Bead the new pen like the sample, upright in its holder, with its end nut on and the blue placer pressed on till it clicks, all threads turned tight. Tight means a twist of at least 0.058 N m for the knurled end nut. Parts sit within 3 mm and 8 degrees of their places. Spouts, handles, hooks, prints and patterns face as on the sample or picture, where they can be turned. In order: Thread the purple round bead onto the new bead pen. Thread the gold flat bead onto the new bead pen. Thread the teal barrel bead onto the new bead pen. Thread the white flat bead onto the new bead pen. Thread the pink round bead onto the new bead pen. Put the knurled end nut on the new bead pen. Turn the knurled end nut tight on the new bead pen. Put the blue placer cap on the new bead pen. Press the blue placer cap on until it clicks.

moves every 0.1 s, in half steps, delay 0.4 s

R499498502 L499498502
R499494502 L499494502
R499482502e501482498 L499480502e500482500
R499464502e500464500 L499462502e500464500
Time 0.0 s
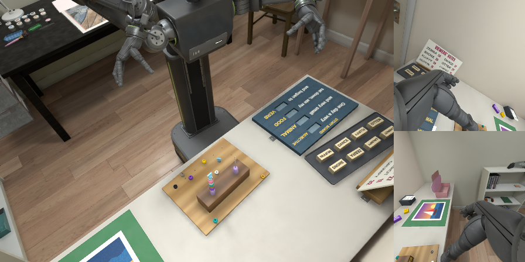C550 R438629412528577442406508466080t513490603i518589604m503590605r489590602l476588586e388590490 L566626432443530423418467548081t513510603i518411604m503411605r489410602l476412586e604640536

R498444504e500450500 L498444504e499450497
R498436504e502446501 L498436504e499444497
R498438504e502446501 L498438504e499446497
R499444502e501446498 L499444502e500446500
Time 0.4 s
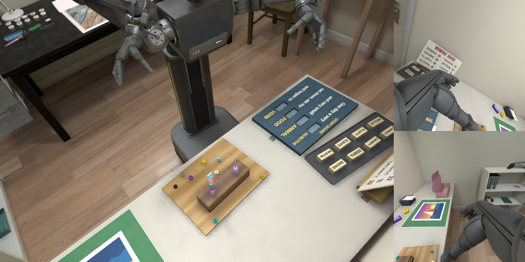C550 R438626412528577442406508466080t513490603i518589604m503590605r489590602l476588586e388587490 L566623432443530424418467548081t513510603i518411604m503411605r489410602l476412586e604637536

R499448502e501446498 L499448502e500448500
R499450502e501446498 L499450502e500448500
R499460502e500448496 L499460502e501454503
Re500464496 L499476502e501470503
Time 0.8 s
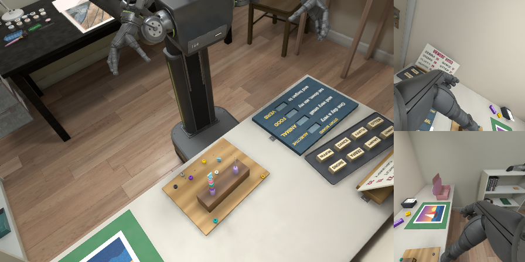C550 R438615412527577442406508466080t513490603i518589604m503590605r489590602l476588586e388578490 L566612433443530424418467548081t513510603i518411604m503411605r489410602l476412586e604628536

hold
hold
hold
hold
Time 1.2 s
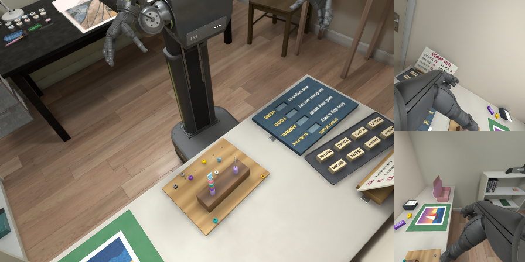C550 R438609412528577442406508466080t513490603i518589604m503590605r489590602l476588586e388569490 L566606433443530423418467548081t513510603i518411604m503411605r489410602l476412586e604620536

hold
B503498498
B513492493
B526484486
B538476479
B545470474
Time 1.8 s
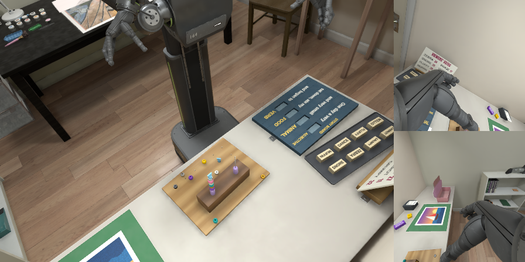C550 R438609412528577442406508466080t513490603i518589604m503590605r489590602l476588586e388569490 L566606432443530423418467548081t513510603i518411604m503411605r489410602l476412586e604619536

B548468473
B545470474
B538475478
B527483484
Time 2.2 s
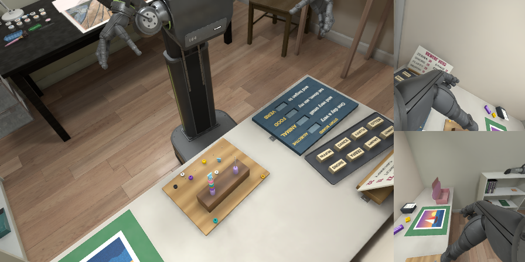C550 R433608401525576440405507470080t513490603i518589604m503590605r489590602l476588586e385569477 L561606415440530426421467551081t513510603i518411604m503411605r489410602l476412586e603619511

B514492492
hold
hold
hold
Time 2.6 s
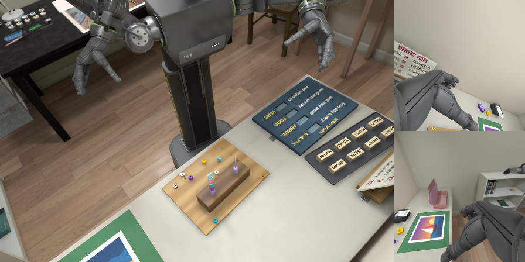C550 R422609380521577439403508477080t513490603i518589604m503590605r489590602l476588586e381569465 L551606386435531431424467557081t513510603i518411604m503411605r489410602l476412586e601619484

hold
hold
R497500496
hold
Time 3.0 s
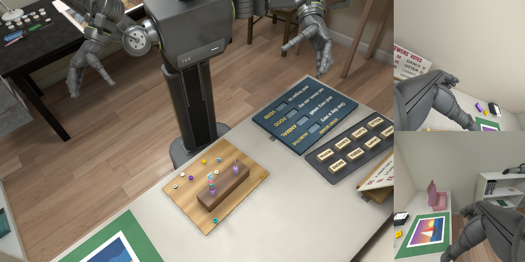C550 R422608381520576439403508478080t513490603i518589604m503590605r489590602l476588586e381569464 L551605385434530431425468558081t513510603i518411604m503411605r489410602l476412586e601619482

hold
hold
hold
hold
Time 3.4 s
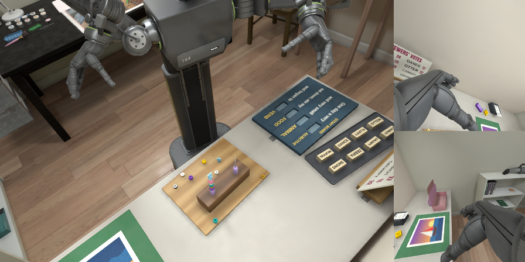C550 R421609379520577439403508478080t513490603i518589604m503590605r489590602l476588586e381569463 L551606384434531431425467557081t513510603i518411604m503411605r489410602l476412586e601619482

hold
Li499500500m500508500r500503501
Li497500500m500529494r500520500l501510505
Li496500500m501546476r501549484l504536503
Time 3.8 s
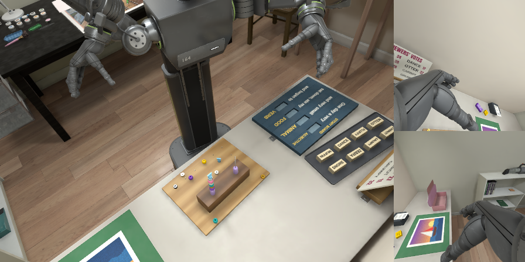C550 R421608380520577439403508478080t513490603i518589604m503590605r489590602l476588586e381569463 L551606384434530431425467557081t513510603i518411604m503411605r489410602l476412586e601619482

Li496500500m502541464r502551462l506553484
Lm502523468r502532458l505542462
Ll502518463
Lm500502493
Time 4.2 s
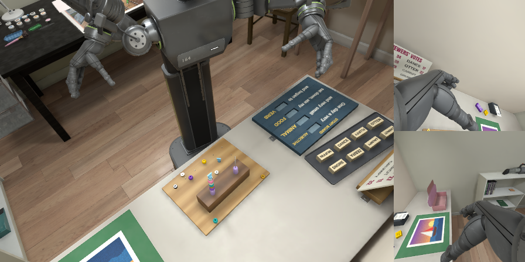C550 R421608380520577439403508478080t513490603i518589604m503590605r489590602l476588586e381569463 L551606384434530431425467557072t513510603i515411604m503441598r490435601l478426592e601619482

Lm500500495l500500495
L496502503t500497501i500508501r500500496l500500497
L491510505501502498500t500492501i500514494
L481524507500504496500t500489497i500515489
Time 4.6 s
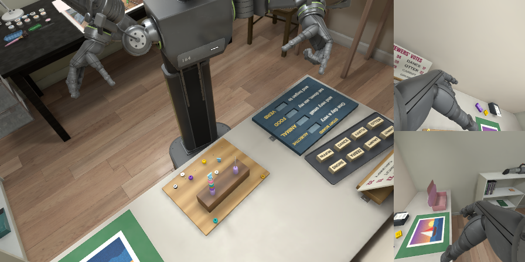C550 R421608380520577439403508478080t513490603i518589604m503590605r489590602l476588586e381569463 L551606384434530431425467557061t513511603i513411604m505463567r491467560l482468554e601619482

L466548510501506494500t500489492i500511487
L452570512501510489500t500489487i501510492
L438588513502514487500t500489489i501510497
L431596514502516486500t501488493i501506499
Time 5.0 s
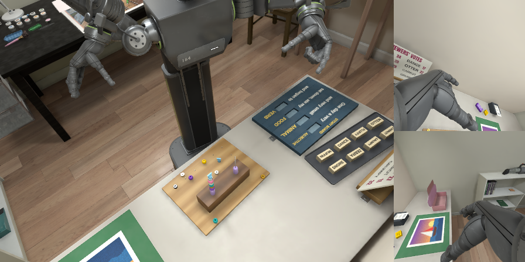C550 R421608380520577439403508478080t513490603i518589604m503590605r489590602l476588586e381569463 L550607384434531432425467558049t513505605i513424602m505463563r492467556l482468550e601620482

L427600514503518484500t501489497i501505500e494532480
L427602514502518483500t500496499i501505499
L426600511502520481500t499504500i500501500
L425600508503520479500t500499500i500501500
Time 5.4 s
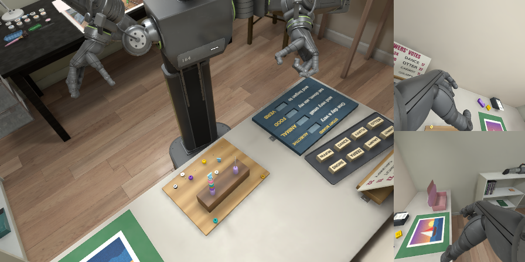C550 R421608380520577439403508478080t513490603i518589604m503590605r489590602l476588586e381569463 L542619386432535436427472562027t513490592i514437591m505463562r492467556l482468550e601625480

L422598505504522478500t500498500
L422598500502524477500e475538450
L422598496503526475500t500498500i500501500e470534446
L424598492503528475500t501490498i501509497m500500498r500499498l501499499e463530442
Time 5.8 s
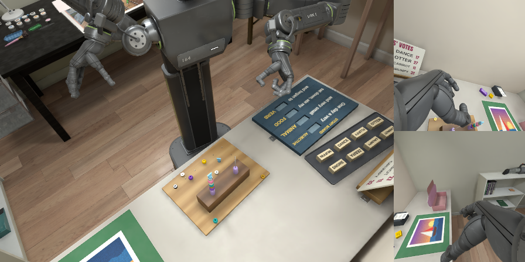C550 R421608380520577439403508478080t513490603i518589604m503590605r489590602l476588586e381569463 L529637388429543444431478569021t513486591i514441591m505463562r492467556l482468550e599632475

L423598490504528473500t501499500i500499500m501500500r500499500l501500500
L425598486504528473500
L425598484504526473500t500503501i499495502m500500501r500500501l500500501
L427598481503526475500e446530441
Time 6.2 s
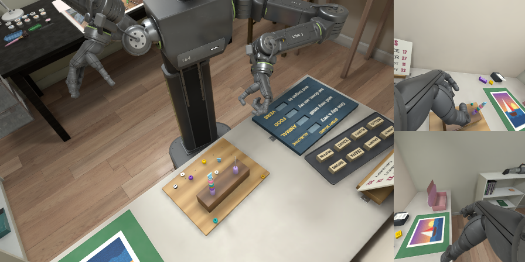C550 R421609380520577439403508478080t513490603i518589604m503590605r489590602l476588586e381569463 L514657388429556457441487580014t514480590i515443591m505463562r492466555l482467550e594638466

L430600480502524477500
L431600478502524477500
L430602480502524477500
L433602479502522477500e430530451
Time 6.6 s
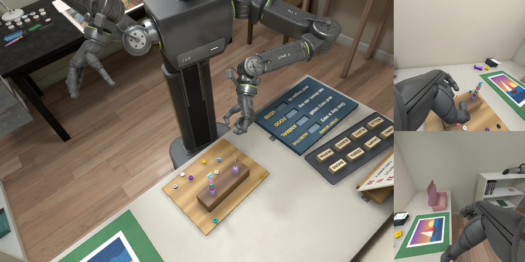C550 R421608380520577439403508478080t513490603i518589604m503590605r489590602l476588586e381569463 L501675385433568470453494588016t514480591i514441592m505463562r492466556l482467550e586645455

L434600480503520479500e429528455
L439594480502518481500e429526459
L448580484502516483500e436524467
L460564487500512487500e447520477
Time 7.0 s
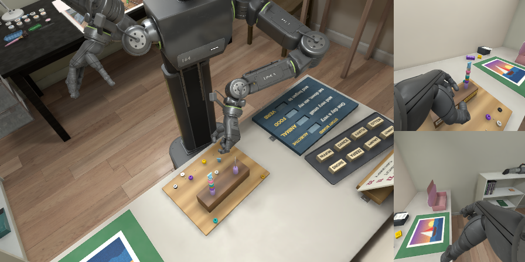C550 R421608379520577439403508478080t513490603i518589604m503590605r489590602l476588586e381569463 L490691382438576479465497594016t514480591i514440592m505463562r492466556l482467550e574651447

L473544492500508491500
L483530494501506494500
L490518497
L494510499
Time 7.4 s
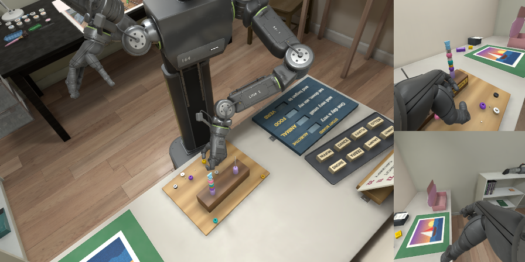C550 R421609379520577439403508478080t513490603i518589604m503590605r489590602l476588586e381569463 L480707378446583487475499597016t514480591i514441592m505463562r492466556l482467550e563655440

L497504501
hold
hold
hold
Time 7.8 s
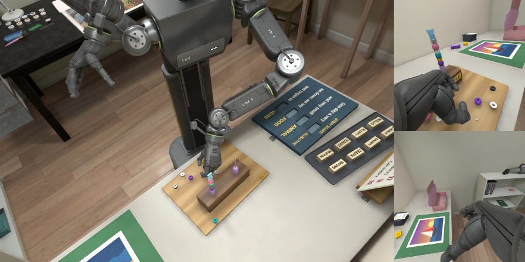C550 R421608379520577439403508478080t513490603i518589604m503590605r489590602l476588586e381569463 L477713377448585489479500598016t514480591i514441592m505463562r492466556l482467550e559656439

hold
hold
L503498504
L502496505
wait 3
L491508500
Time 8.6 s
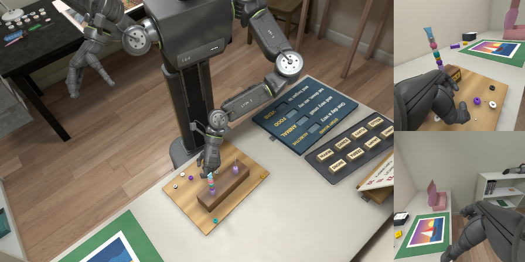C550 R421609379520577439403508478080t513490603i518589604m503590605r489590602l476588586e381569463 L477713377448585489479500598016t514480591i514441592m505463562r492466556l482467550e559656439

L481516498
L467528495
L459536494
L461540494
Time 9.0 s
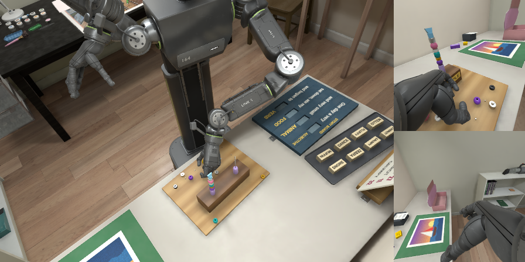C550 R421608379520577439403508478080t513490603i518589604m503590605r489590602l476588586e381569463 L476713377448585489479500598016t514480591i514441592m505463562r492466556l482467550e559657439

L467536495
L479530499e470516497
L488522501
L496514500
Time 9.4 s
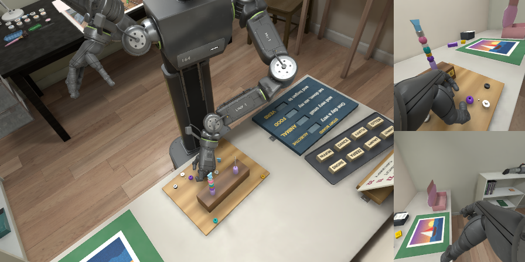C550 R421609379520577439403508478080t513490603i518589604m503590605r489590602l476588586e381569463 L470719376448585489479500598016t514480591i514441592m505463562r492466556l482467550e552661438

L499504502
hold
L501498503
hold
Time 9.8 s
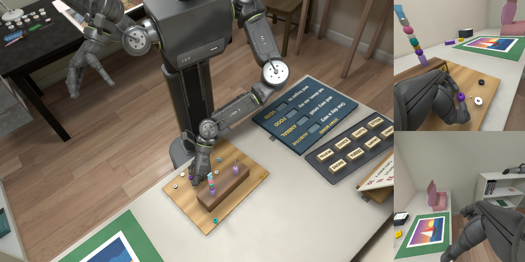C550 R421609379520577439403508478080t513490603i518589604m503590605r489590602l476588586e381569463 L467723375448585489479500598016t514480591i514441592m505463562r492466556l482467550e548664438

Lt500497500i500503500
Lt500495500i500505500
L499498502500498500500i500505500e497510505
Li500505500e497516510
Li501505500
L501500503500498500500t500499500i501506500
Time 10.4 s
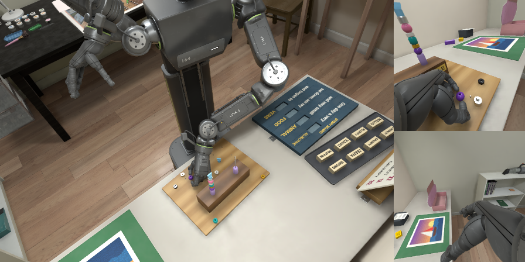C550 R421609379520577439403508478080t513490603i518589604m503590605r489590602l476588586e381569463 L467724375448585489479500598012t514478591i514443592m505463562r492466556l482467550e548664438

Lt500502499i500501499
Lt500498498i500503498m500500499r500500498l500500499
L501498503498498499500t501495498i501504497m500500497l500500498
L501490503498500499500t501494498i501505497r500500497
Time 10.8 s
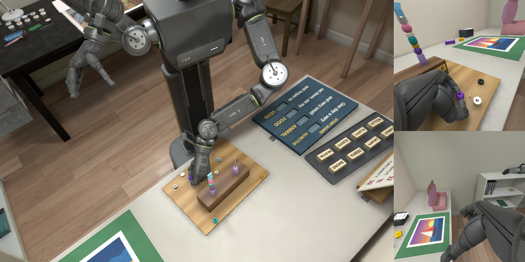C550 R421608380520577439403508478080t513490603i518589604m503590605r489590602l476588586e381569463 L467724375448585488478500597007t514476591i515448592m505463562r492466556l482467550e548666439

L505478504500504500500t501493498i501506498m500500497l501500498
L516458508i501506498m500500497r500500498l501500498
L532440513r500500498
L549422519t500496499i500504499m500500497r500500498l500500498
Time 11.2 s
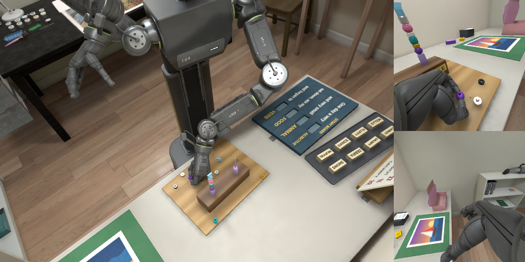C550 R421609379520577439403508478080t513490603i518589604m503590605r489590602l476588586e381569463 L467723375449585488477500597006t515475590i515449591m505463559r492466553l482467548e547666440

L560410522t500495498i500505498r500500498
L570406525m500500498r500500498l500500498e583442513
L576406526t501494497i501507496m500500498r500500498e584434518
L582408524i501507497r500499498l500499498e582432524
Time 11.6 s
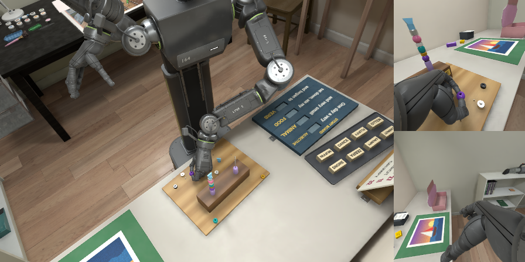C550 R421609379520577439403508478080t513490603i518589604m503590605r489590602l476588586e381569463 L472713377448585489478500598006t515474590i515449592m505463556r492466551l482467546e554661439

L587412522t501493498m500499498e580432532
L592418515i501507497r500499499e578434540
L596424508e572434544
L596436493
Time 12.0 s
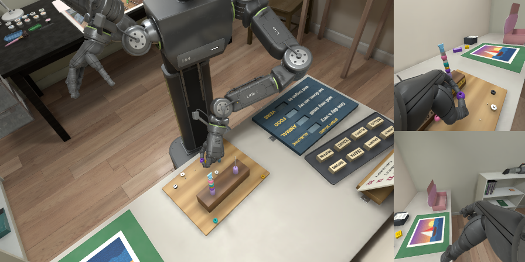C550 R421609379520577439403508478080t513490603i518589604m503590605r489590602l476588586e381569463 L486697381448585488478500598005t515474590i515450592m505463554r492466549l482466544e569651442

L592450480t500493497r500499499l500499499
L574470467t500494497i501506497
L555488460t500496498i501504498l500499500
L533500465t501497499m500500502r499500501l500500501
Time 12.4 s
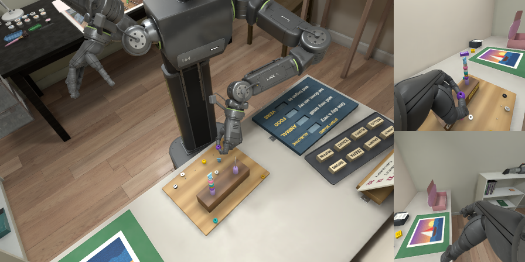C550 R421608380520577439403508478080t513490603i518589604m503590605r489590602l476588586e381569463 L502685381448585489479500598005t515474591i515450592m505462553r492465548l482466543e582640450

L517506473l500501502
L508506484m500501502r500500502
L504504491m500501502
hold
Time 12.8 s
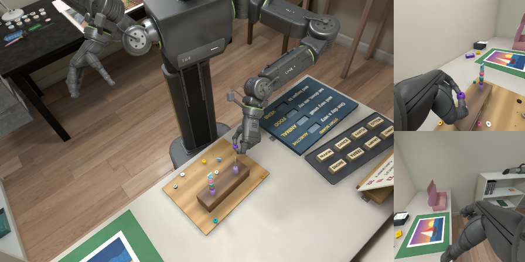C550 R421608379520577439403508478080t513490603i518589604m503590605r489590602l476588586e381569463 L511683375448585489479500598006t515475591i515450592m505462554r492465548l482465543e585636453

hold
hold
L491502500
L484506497
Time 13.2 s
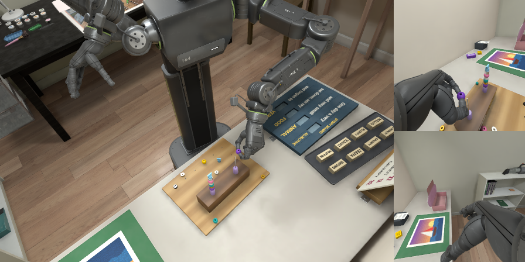C550 R421608380520577439403508478080t513490603i518589604m503590605r489590602l476588586e381569464 L512683373448585489479500598006t515475591i515450592m505463556r492465549l481466545e585636452

L482512496
L486518498e489508490
L493526501e492512494
L499534502e493518497
L501546503e495530502
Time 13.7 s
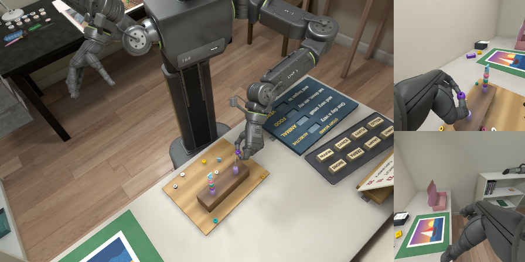C550 R421608380520577439403508478080t513490603i518589604m503590605r489590602l476588586e381569464 L510684372448585489479500598006t515475591i515450592m505463556r492465549l482466545e583637450

L501556503e492538503
L501564503e490540502
L501564503e488538501
L498552504e490532502
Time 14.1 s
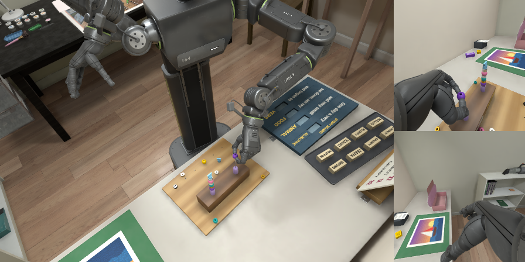C550 R421609380520577439403508478080t513490603i518589604m503590605r489590602l476588586e381569464 L509689372448585489479500598006t515475591i515450592m505463556r492465549l482466545e582640450

L500538504e494524504
L501520503e494514499
hold
hold
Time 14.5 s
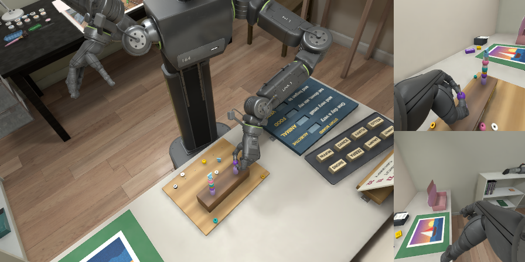C550 R421608379520577439403508478080t513490603i518589604m503590605r489590602l476588586e381569464 L509701372448585489479500598006t515475591i515450592m505463556r492465549l482466545e580647450

hold
Li500502499
Lt500499500i500501500
L509496504t500501500i500499500
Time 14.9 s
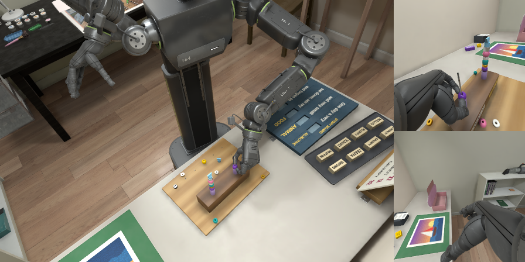C550 R421608380520577439403508478080t513490603i518589604m503590605r489590602l476588586e381569463 L509704372448585489479500598005t515475591i515450592m505463556r492465549l482466545e580648450

L519494507t500502500
L540492510t500503500i500498500
L557494512499502497500t500504500i500495500m500500501r500500501l500500501
L580504509501508494500t499504500i499493500m500500503r500502503l500501503
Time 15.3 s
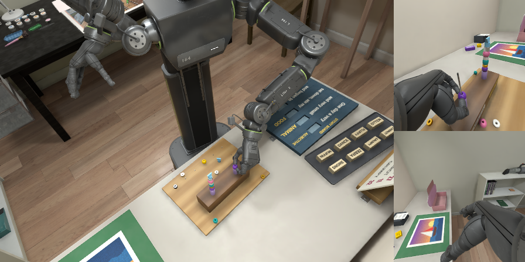C550 R421608379520577439403508478080t513490603i518589604m503590605r489590602l476588586e381569463 L509703372448585489479500598006t515475591i515450592m505463556r492465549l482466545e580648451

L595516506500514491500t499502500m500500505e532454522
L598532498502518487500r500502503l501501503e522450510
L591544495502520487500m500500503r500500502e507454495
L571550494502518487500r500500502
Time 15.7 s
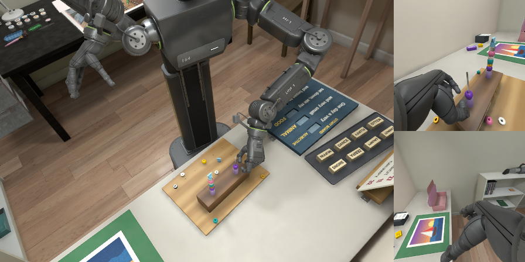C550 R421608380520577439403508478080t513490603i518589604m503590605r489590602l476588586e381569464 L518703373449586490480500598012t515479591i515445592m505463557r492465551l481466546e585646455

L551546496501514489500m500500501l500500501
L529536499r500500501l500500501
L515528501500506496500r500500501l500500501
L506516501
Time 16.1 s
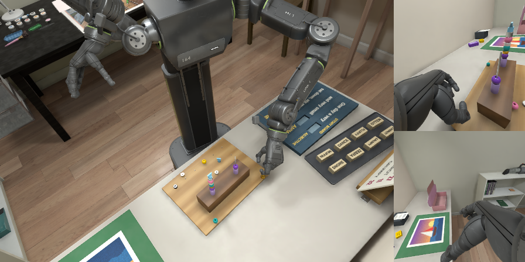C550 R421608380520577439403508478080t513490603i518589604m503590605r489590602l476588586e381569463 L532709373454589495490500599014t514480591i514442592m505463561r492467554l482467549e587638455

L504510502
hold
hold
hold
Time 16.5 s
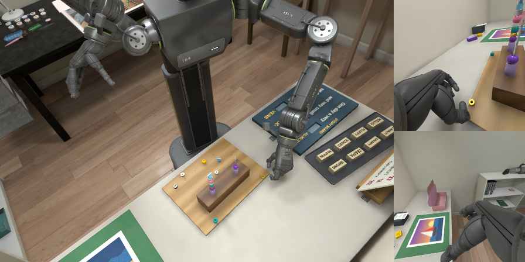C550 R421608380520577439403508478080t513490603i518589604m503590605r489590602l476588586e381569464 L538716373457590498496500600014t514480591i514442592m505463562r492467555l482467550e585637453

L495504502
L488512503
L477522502
L471530504
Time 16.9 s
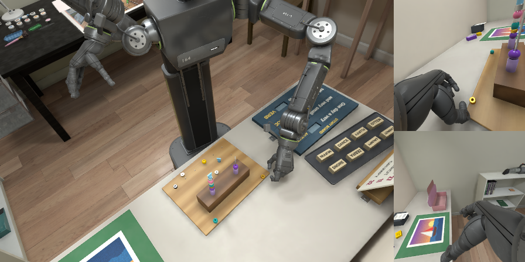C550 R421608380520577439403508478080t513490603i518589604m503590605r489590602l476588586e381569464 L538717372457590498496500600014t514480591i514442592m505463562r492467555l482467550e585638453

L474530503
L482530505
L489522504
L494518504
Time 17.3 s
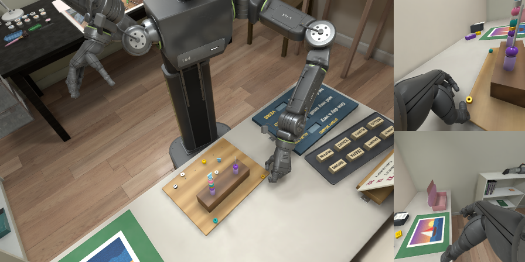C550 R421608380520577439403508478080t513490603i518589604m503590605r489590602l476588586e381569464 L535720373457590498496500600014t514480591i514442592m505463562r492467555l482467550e584642453

L497510501
hold
hold
hold
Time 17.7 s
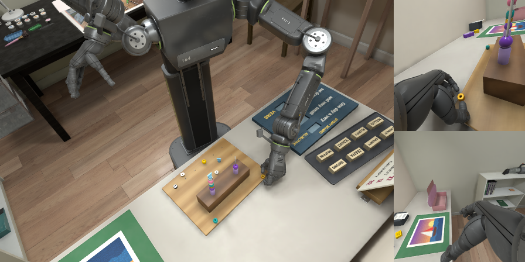C550 R421608380520577439403508478080t513490603i518589604m503590605r489590602l476588586e381569464 L532724373457590498496500600014t514480591i514442592m505463562r492467555l482467550e582646453

L498502499t500498501i500503500
Lt500495501i500505500
L498502499500498500500
Li501505500
Li501505500
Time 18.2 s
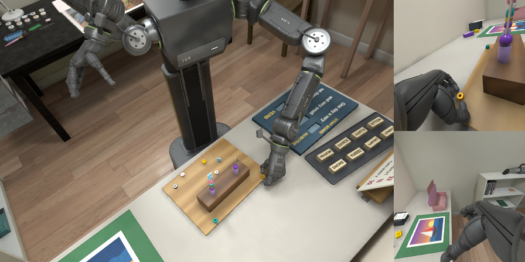C550 R421608380520577439403508478080t513490603i518589604m503590605r489590602l476588586e381569463 L532724373457590498496500600013t514479590i514443592m505463562r492467555l482467550e582646452

L499502502500498500500i501505500
Lt500496500i501505500
L499502502500498500500i500505500
Lt500499499i500502499
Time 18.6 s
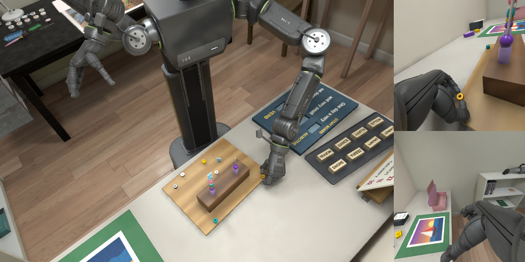C550 R421608380520577439403508478080t513490603i518589604m503590605r489590602l476588586e381569463 L532724373458590498495500600008t515477591i515450592m505463562r492467555l482467550e582647452

Lt500496498i500504497m500500498r500499499l500500499
L499496502t500494497i501506496m500500497r500500497l501500498
L499486502498504499500
L491464500t500494498m500500497r500500498l501500498
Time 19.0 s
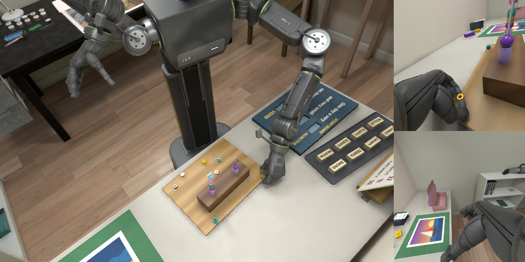C550 R421608380520577439403508478080t513490603i518589604m503590605r489590602l476588586e381569463 L532724373457590498494500600005t515476591i515452592m505463562r492467555l482467550e582647453

L480442499t500497499i501504498r500500498l500500498e506460492
L467418500i501503499m500500497r500500498l500500498e505452489
L459400498i501504498e505442489
L452390499m500500498r500499498l500499499e503446490
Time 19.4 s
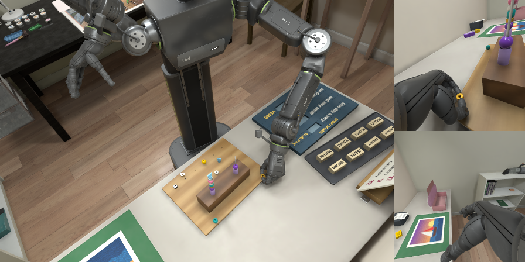C550 R421608379520577439403508478080t513490603i518589604m503590605r489590602l476588586e381569463 L531722372458591498495500600004t515474590i515452591m505463559r492466552l483467548e583646453

L449388500t500496498i501506497m500499498l500499499e499446488
L448396502t500495498l500499498e495446487
L450404503t500494498i501507497m500499498r499499498
L456424503i501507496
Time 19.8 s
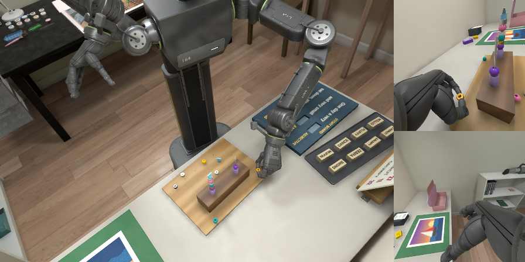C550 R421608380520577439403508478080t513490603i518589604m503590605r489590602l476588586e381569464 L524704372458591498495501600004t515474590i516452592m505463556r492466550l482467546e584637452

L462442504l500499499
L471462504t501494497m500500499r500499499
L478476505t500496498i500505497l500499499
L485486504t500498499i500503498m500500501
